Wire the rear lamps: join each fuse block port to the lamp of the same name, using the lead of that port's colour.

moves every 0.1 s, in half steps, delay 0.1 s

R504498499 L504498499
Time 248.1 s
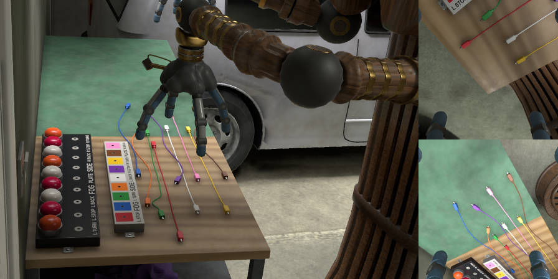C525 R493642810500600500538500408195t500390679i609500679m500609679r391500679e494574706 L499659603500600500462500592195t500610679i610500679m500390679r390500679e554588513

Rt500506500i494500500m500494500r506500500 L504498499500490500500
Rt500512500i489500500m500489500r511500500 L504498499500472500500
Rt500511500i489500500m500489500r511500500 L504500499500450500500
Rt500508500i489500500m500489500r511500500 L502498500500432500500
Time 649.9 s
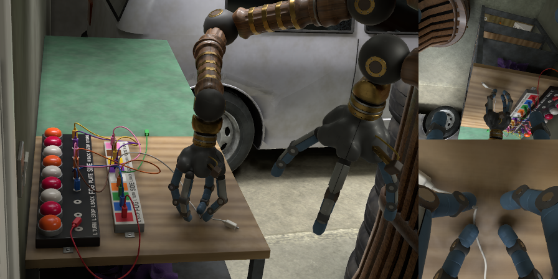C525 R510717607496598482411505546047t500466679i534500679m500533679r468499678e521625721 L571643512491598519465515407195t500610679i610500679m500390679r390500679e670571451

Rt500484501
Rt500483501
Rt500481501
Rt500481500
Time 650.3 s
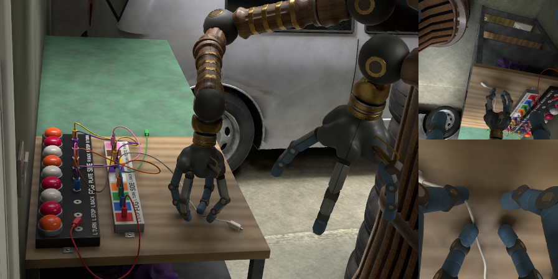C525 R510717607496598482411505546062t500452680i534500679m500533679r469498678e521625721 L571643512491598519465515407195t500610679i610500679m500390679r390500679e670571451

Rt500481499
Rt500483499
hold
hold
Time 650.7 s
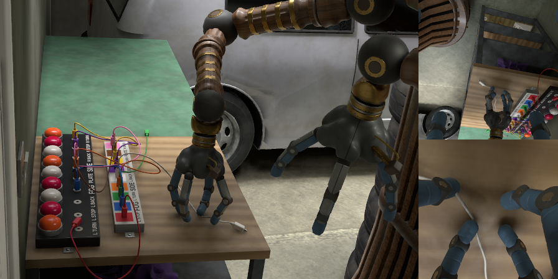C525 R510718607496598482411505546075t500439678i534500679m500533679r475492676e521625721 L571643511491598519465515407195t500610679i610500679m500390679r390500679e670571451

R504502501
hold
hold
Rm500508499
Rm500510501
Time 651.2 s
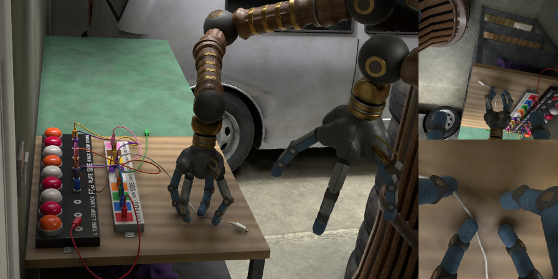C525 R510718606495598481411505546077t500438678i534500679m500535679r475492676e521625721 L571643512491598519465515407195t500610679i610500679m500390679r390500679e670571451

Rm500517504
Rm500517504
Rm500517503
Rm500517503
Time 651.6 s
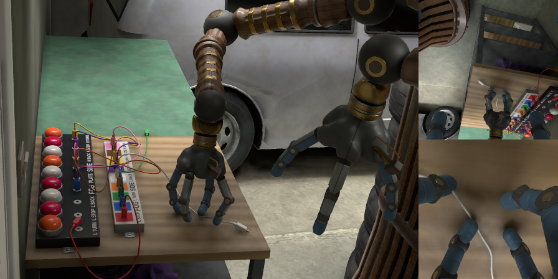C525 R510717606495598481411504546091t500435678i534500679m500547680r474493677e521625721 L571643511491598519465515407195t500610679i610500679m500390679r390500679e670571451

Rm500517503
Rm499517502
Rm498517502
Rm497517502
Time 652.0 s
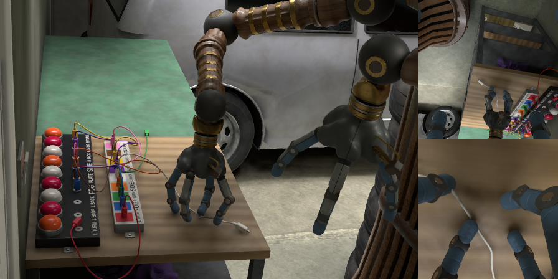C525 R510717606495598481411504546100t500435678i534500679m501554681r473494677e521625721 L571643511491598519465515407195t500610679i610500679m500390679r390500679e670571451

Rm496517501
Rm496517501
Rt500512501m495517501
Rt500508505m496517500
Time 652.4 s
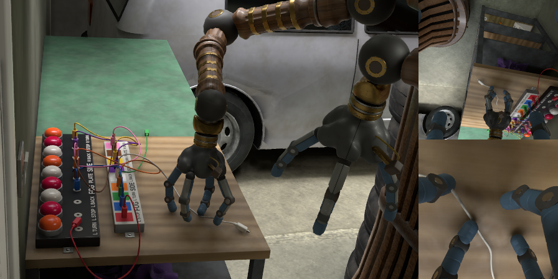C525 R510717606494598481411504546108t500436679i534500679m499564681r472495677e521625721 L571643511491598519465515407195t500610679i610500679m500390679r390500679e670571451

Rt500512503m497517500
Rt500513502m499517499
Rt500517500m501517499
Rt500517499m503517498
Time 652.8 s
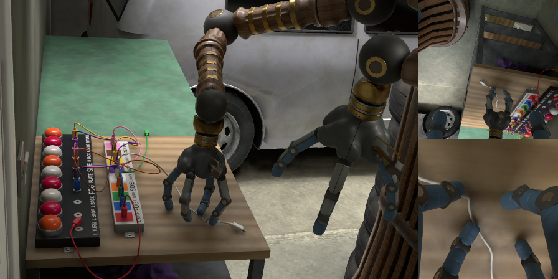C525 R511717606495598481411504546106t500453682i534500679m498579681r471498678e521625721 L571643511491598519465515407195t500610679i610500679m500390679r390500679e670571451

Rt500518498m504517498
Rt500519496m504516497
Rt500519495m502510497
Rt500519493m499498499
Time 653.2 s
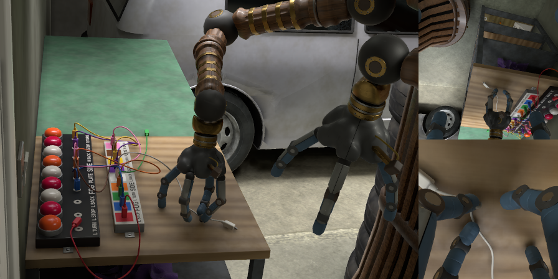C525 R511717606496598481411505546102t500476679i534500679m503598678r472497677e521625721 L571643512491598519465515407195t500610679i610500679m500390679r390500679e670571451

Rt500519493m498493501
Rt500518492m498492502
Rt500518491
Rt500518490
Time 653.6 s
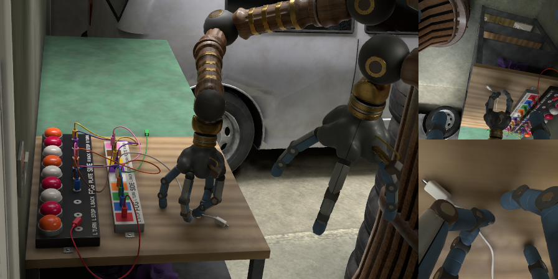C525 R511717606496598481411505546072t500500669i534500679m501592679r472497677e521625721 L571643511491598519465515407195t500610679i610500679m500390679r390500679e670571451

Rt500517489m499496500
Rt500512489m498495500
R501504504498500500500t500506493m497494500
Rm497494500
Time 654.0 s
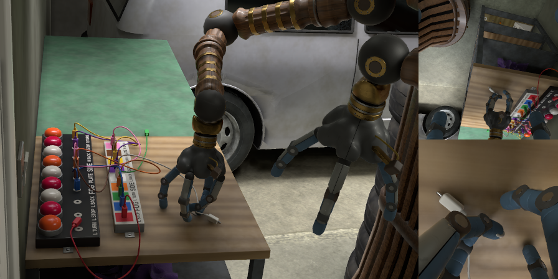C525 R510717606495598481411504546056t500513661i534500679m500589679r473501677e521625721 L571643512491598519465515407195t500610679i610500679m500390679r390500679e670571451

Rt500504495m497496500
Rm499499501
Rt500504495m500502501
Rm502503501
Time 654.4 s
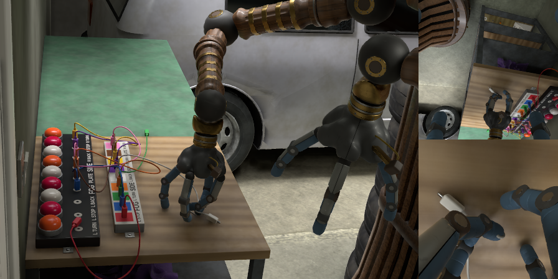C525 R510717606495598481411504546053t500513660i534500679m498587679r474502677e521625721 L571643512491598519465515407195t500610679i610500679m500390679r390500679e670571451

Rt500504494m504505501
Rt500505494m505507500
Rm504508499
R501506504500500502500t500505494
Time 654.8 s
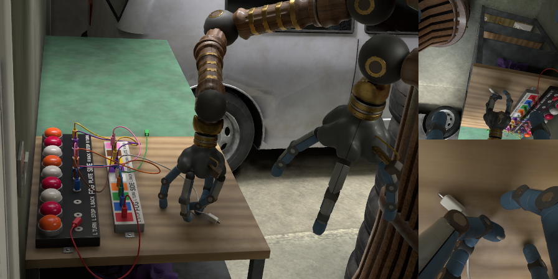C525 R510718606495598481411504546059t500514659i534500679m503593679r474503677e521625721 L571643512491598519465515407195t500610679i610500679m500390679r390500679e670571451

R503508503500502508500t500504495m498502498
R502506501t500504496m497497500
Rt500503497m497495500
Rt500503496
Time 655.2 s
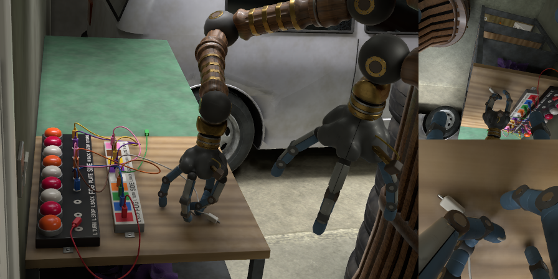C525 R511718606491598482412501547058t500515658i534500679m501593678r475503676e521626721 L571643512491598519465515407195t500610679i610500679m500390679r390500679e670571451

hold
Rt500507492
Rt500515484
hold
hold
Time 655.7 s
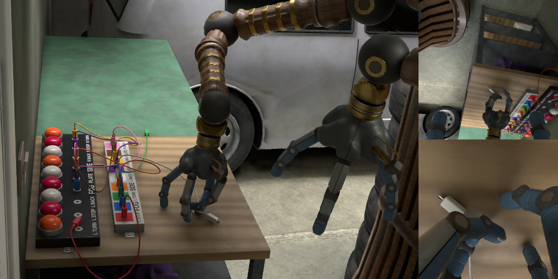C525 R511718606491598482412501547052t500519655i534500679m500591678r477505675e521626721 L571643512491598519465515407195t500610679i610500679m500390679r390500679e670571451

hold
Rt500508487
Rt500508486
Rt500508485
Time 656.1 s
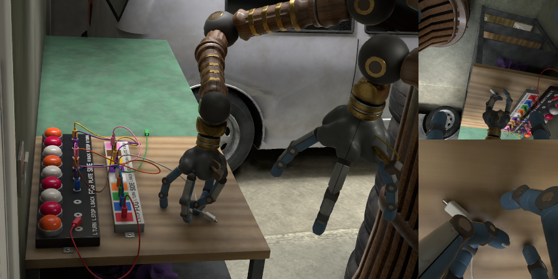C525 R511718606491598481412501547049t500522652i534500679m500591678r478507674e522626721 L571643512491598519465515407195t500610679i610500679m500390679r390500679e670571451

Rt500509484
Rt500509483m500499501
Rt500509481m499498501
Rt500509480
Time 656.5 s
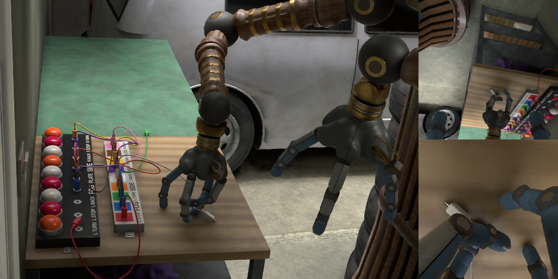C525 R510718606491598481412501547047t500524648i534500679m500590679r479509673e522626721 L571643511491598519465515407195t500610679i610500679m500390679r390500679e670571451

Rm499498501
R502502501500500500500m499498501
Rt500508485
hold
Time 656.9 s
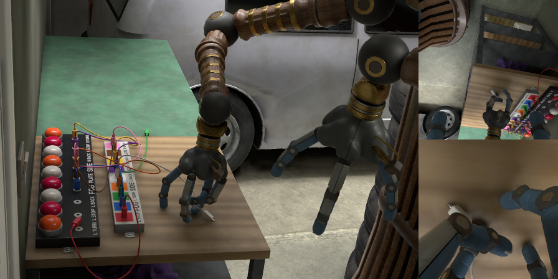C525 R510718606490598482412500547045t500525644i534500679m500590679r480510673e521626721 L571643512491598519465515407195t500610679i610500679m500390679r390500679e670571451

Rt500508484m500498500
Rr487490506
Rm500499499r490490503
R503500503r486490506
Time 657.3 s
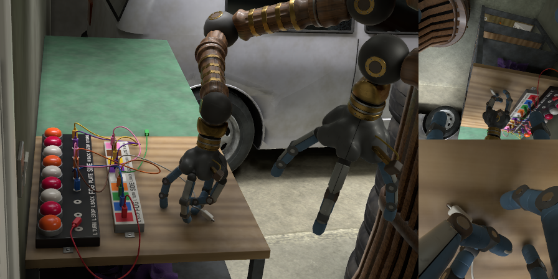C525 R510718606490598482412500547044t500525643i534500679m500589679r480509672e521626721 L571643512491598519465515407195t500610679i610500679m500390679r390500679e670571451

Rr485492507
Rt500505491m500500499r485494506
Rt500501497m500501500r484496506
Rt500500499r484494505
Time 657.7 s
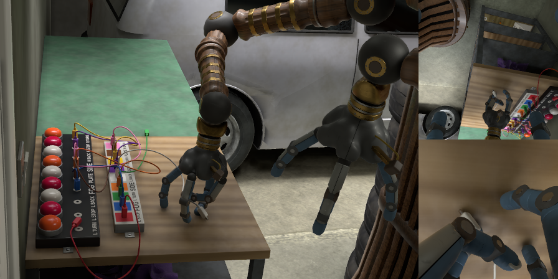C525 R510718606490598482412500547036t500533629i534500679m500589678r472502675e521626721 L571643511491598519465515407195t500610679i610500679m500390679r390500679e670571451

Rm500501501r484493505
Rr484493505
Rr484495505
Rr484497505
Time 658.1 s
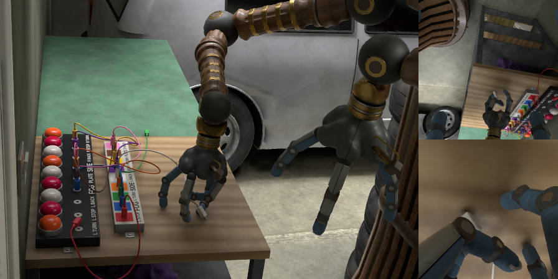C525 R510718606490598482412500547038t500532629i534500679m500590679r468498676e521626721 L571643511491598519465515407195t500610679i610500679m500390679r390500679e670571451

Rr484499505
Rr484501505
Rr484502505
Rr484504505
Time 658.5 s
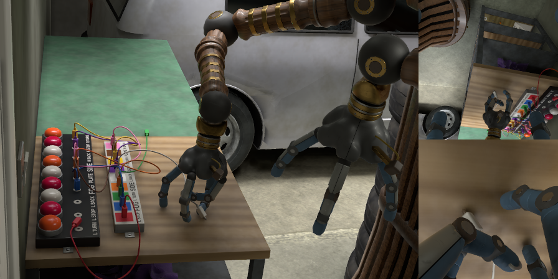C525 R510718606491598482412500547038t500532629i534500679m500590679r466499676e521626721 L571643511491598519465515407195t500610679i610500679m500390679r390500679e670571451

Rr484505505
hold
Rr484505505
hold
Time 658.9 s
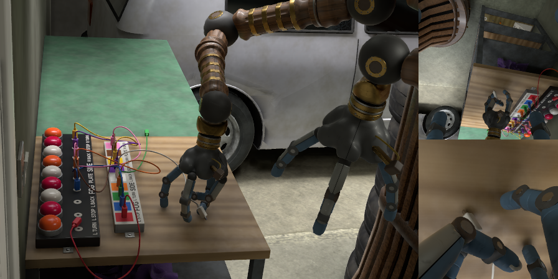C525 R511718606491598482412501547038t500532628i534500679m500590679r465500676e521626721 L571643511491598519465515407195t500610679i610500679m500390679r390500679e670571451

Rr484503505
hold
Rr484502505
hold
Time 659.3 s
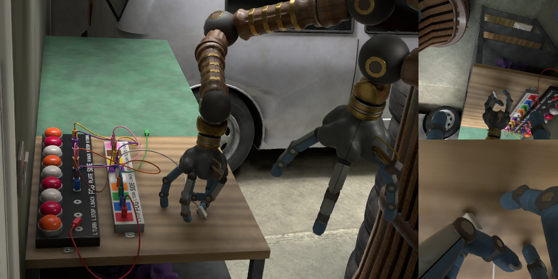C525 R511718606491598482412501547038t500532629i534500679m500590679r465501677e521626721 L571643511491598519465515407195t500610679i610500679m500390679r390500679e670571451

Rt500495508i501500500m500489502r494500504
Rt500462538i506500500m500450500r494499503
R501504504t500425548i512500500m500458499r486500503
R500498502t500429535i516500500m500475497r477500503
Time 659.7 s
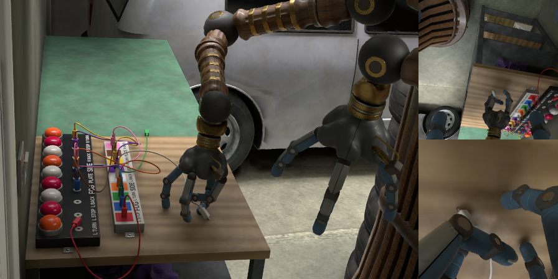C525 R511718606491598482412501547033t500522643i535500679m500575681r466500676e521626721 L571643512491598519465515407195t500610679i610500679m500390679r390500679e670571451

R503494503t500447514i518500500m500501498r467501503
R504490507t500475503i514500500m500508500r467500502
R507492511500498500500t500489501i508500500m500507500r471500501
R510488518500496500500m500504500r479500500
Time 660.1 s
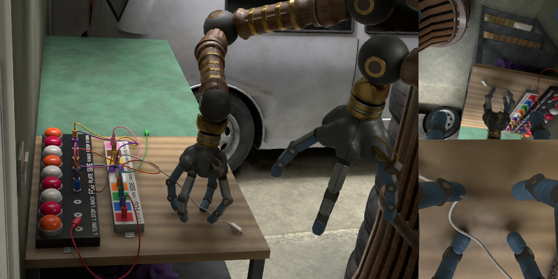C525 R511716607491598482412500547091t500444679i556500679m500555679r440500678e521625722 L571643511491598519465515407195t500610679i610500679m500390679r390500679e670571451

R515480527500494500500
R516470539502494500500r504500501e504468532
R517464554504492499500r514500501e506458542
R512462567504490499500r516500501e515456554
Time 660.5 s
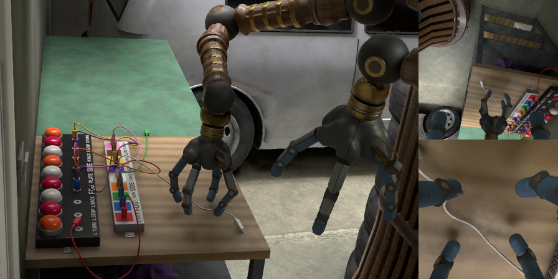C525 R513711613492598483410500543095t500443679i557500679m500558679r428500679e523619729 L571643512491598519465515407195t500610679i610500679m500390679r390500679e670571451

R508464576504490499500r511500500e521454563
R502466586503490497500e530454567
R497470591503490497500e535448568
R491474599506492499500e542448572
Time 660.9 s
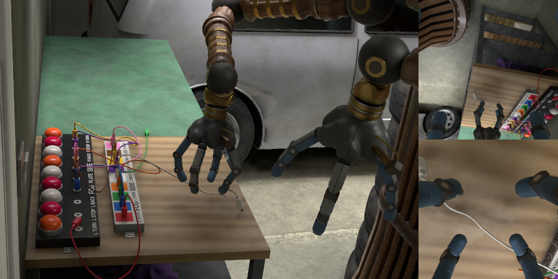C525 R515703630493599485407499536095t500443679i557500679m500558679r442500679e530608744 L571643512491598519465515407195t500610679i610500679m500390679r390500679e670571451

R488478604506492499500e547448569
R484482607506490499500e551446568
R481486608504490499500e554446561
R481490593503492497500e549460552
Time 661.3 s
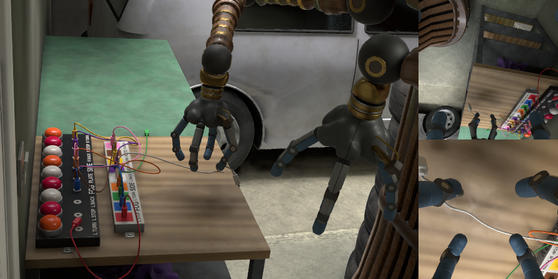C525 R512699653495599488404499529095t500443679i558500679m500558679r442500679e542597760 L571643512491598519465515407195t500610679i610500679m500390679r390500679e670571451

R482492572503494497500e537474536
R483496560504496499500e526476525
R484496555504496499500
R484496555502496500500
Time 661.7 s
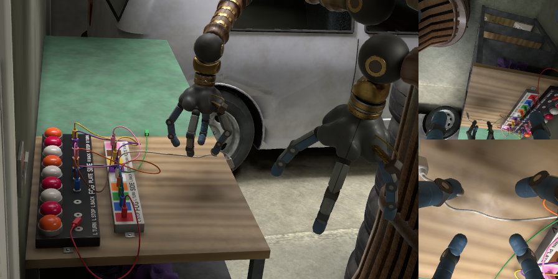C525 R508698667497599489403500525095t500443679i558500679m500558679r442500679e548592766 L571642512491598519465515407195t500610679i610500679m500390679r390500679e670571451

R482498556502496501500
R483500558502496501500
R483500558502496500500e519484512
R481500556504496499500e515480511
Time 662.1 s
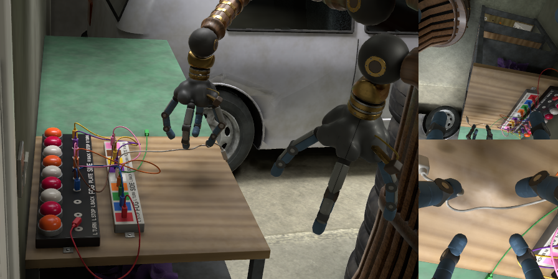C525 R504698681497599490402499521095t500443679i558500679m500558679r442500679e556588771 L571643512491598519465515407195t500610679i610500679m500390679r390500679e670571451

R478502555504496499500e513484509
R480504552502496500500
R480502554502494500500
R471506569504494499500
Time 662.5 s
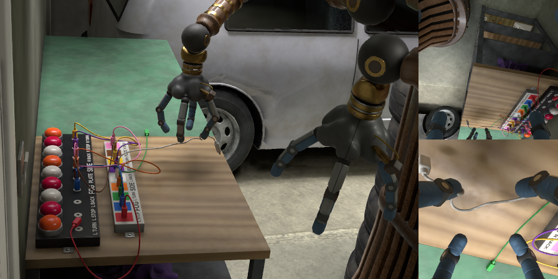C525 R499698693498600492402500518095t500443679i558500679m500558679r442500679e560586774 L571643512491598519465515407195t500610679i610500679m500390679r390500679e670571451

R459512588504492499500e514492509
R451516594504490499500
R446518591504490501500
R444524583504492501500e493516496
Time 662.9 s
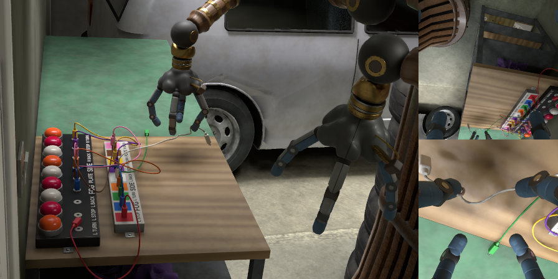C525 R491701709499600494401500512095t500443679i558500679m500558679r442500679e563585775 L571642512491598519465515407195t500610679i610500679m500390679r390500679e670571451

R444526577506492501500e483518490
R446528564506492501500e474520486
R449528553504492501500e473524484
R456524539504492501500e475524483
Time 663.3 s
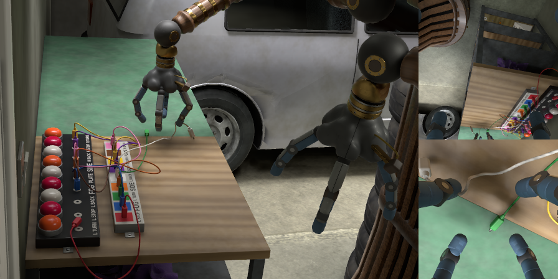C525 R477708728500600497400500505095t500443679i558500679m500558679r442500679e559591773 L571643512491598519465515407195t500610679i610500679m500390679r390500679e670571451

R463518527504494501500e473518482
R475518516e478516485
R486510510502498501500
R493502504
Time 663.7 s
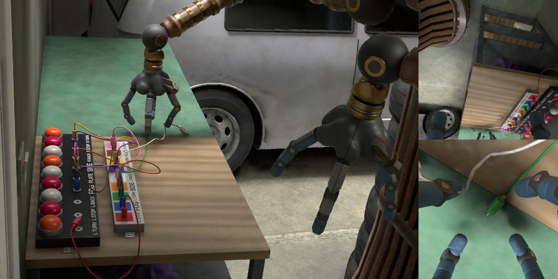C525 R470712733501600499400501501095t500443679i558500679m500558679r442500679e555594771 L571643512491598519465515407195t500610679i610500679m500390679r390500679e670571451

hold
hold
hold
hold
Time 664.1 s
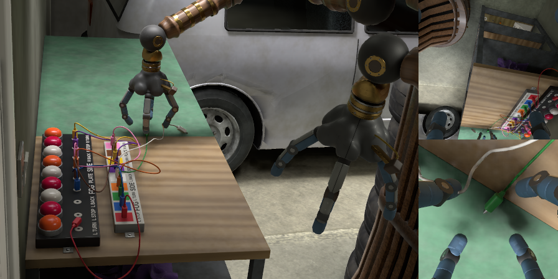C525 R469712734500600499400500500095t500443679i558500679m500558679r442500679e555594770 L571642512491598519465515407195t500610679i610500679m500390679r390500679e670571451

hold
R503498497
hold
hold
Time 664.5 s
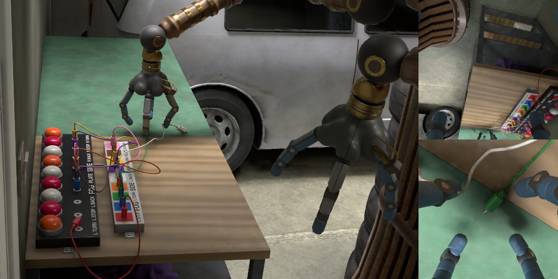C525 R469712734500600499400500500095t500443679i558500679m500558679r442500679e555594770 L571643512491598519465515407195t500610679i610500679m500390679r390500679e670571451

hold
R503496503
R502494508502500500500
R502494510
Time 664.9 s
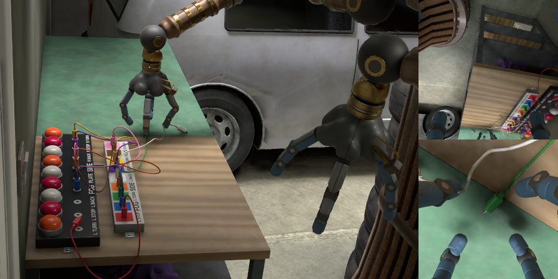C525 R469712734500600500400500500095t500443679i558500679m500558679r442500679e555594770 L571643512491598519465515407195t500610679i610500679m500390679r390500679e670571451

R504498509
R505500511
R505500511
R504500509
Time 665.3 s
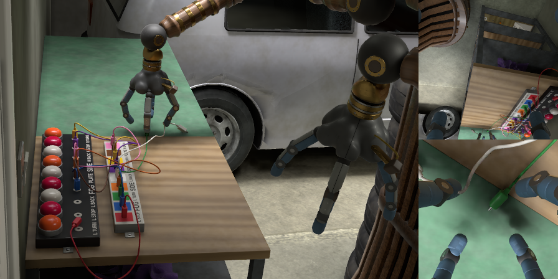C525 R470712736500600500400500500095t500443679i558500679m500558679r442500679e556594771 L571643512491598519465515407195t500610679i610500679m500390679r390500679e670571451

R504500509
R505502511
R507502511
R507500511
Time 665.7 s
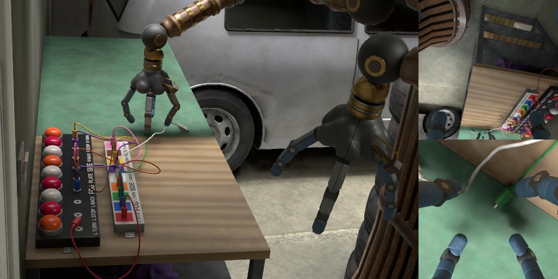C525 R470713739500600500400500500095t500443679i558500679m500558679r442500679e557594772 L571643512491598519465515407195t500610679i610500679m500390679r390500679e670571451

R505500511
R505500511
R505500511t500499500
R505500511
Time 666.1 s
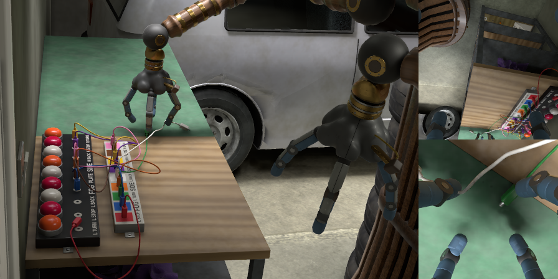C525 R471713741500600500400500500095t500443679i558500679m500558679r442500679e558595772 L571642512491598519465515407195t500610679i610500679m500390679r390500679e670571451

R507500511
R507498511
R505498511e500496500
R505498511e500496500
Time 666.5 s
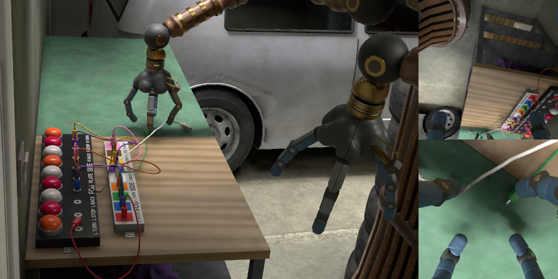C525 R472713743500600500400500501095t500442679i558500679m500558679r442500679e559594773 L571642512491598519465515407195t500610679i610500679m500390679r390500679e670571451

R505498511e500498500
R505498513
R506498515
R508498515
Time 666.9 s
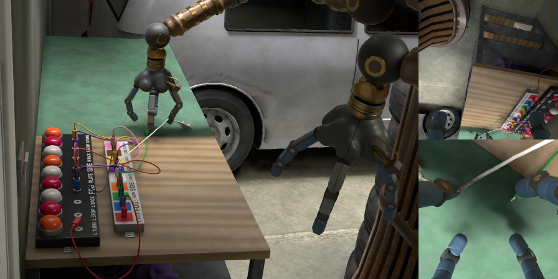C525 R472713745500600500400500501095t500443679i558500679m500558679r442500679e560594773 L571643512491598519465515407195t500610679i610500679m500390679r390500679e670571451

R508498515
R506498515
R505498511
R504498509
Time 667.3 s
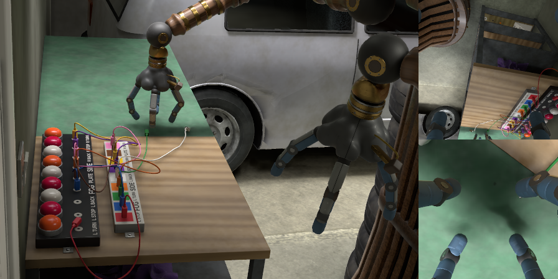C525 R473713749500600500400500501096t500442679i558500679m500558679r442500679e562594774 L571642512491598519465515407195t500610679i610500679m500390679r390500679e670571451

R504498509
R504498509
R504498509
R505498511
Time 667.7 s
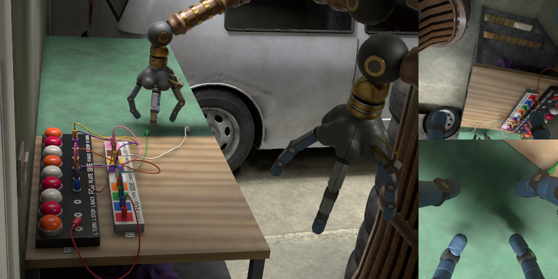C525 R474713751500600500400500500096t500442679i558500679m500558679r442500679e563594775 L571643512491598519465515407195t500610679i610500679m500390679r390500679e670571451

R507498511
R507498511
R505498511
R505498511
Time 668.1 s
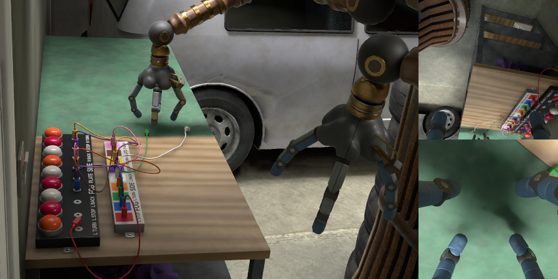C525 R475713753500600500400500500096t500442679i558500679m500558679r442500679e564594776 L571642512491598519465515407195t500610679i610500679m500390679r390500679e670571451

R504498509
R504498509
R506498509
R507498511
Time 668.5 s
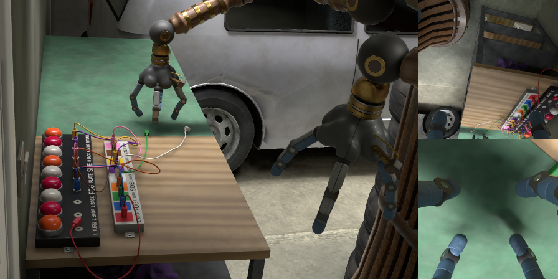C525 R475713755500600500400500500096t500442679i558500679m500558679r442500679e565594776 L571642512491598519465515407195t500610679i610500679m500390679r390500679e670571451

R505498511e500496500
R504498509e500498500
R504498509e500498500
R504498507
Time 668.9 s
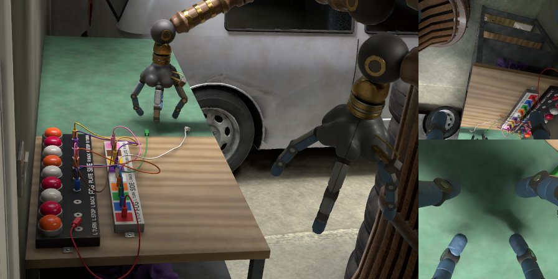C525 R476713758500600500400500500096t500442679i558500679m500558679r442500679e566594777 L571643512491598519465515407195t500610679i610500679m500390679r390500679e670571451

hold
hold
hold
R502494500498490499500t500506500i494500500m500495500r506500500
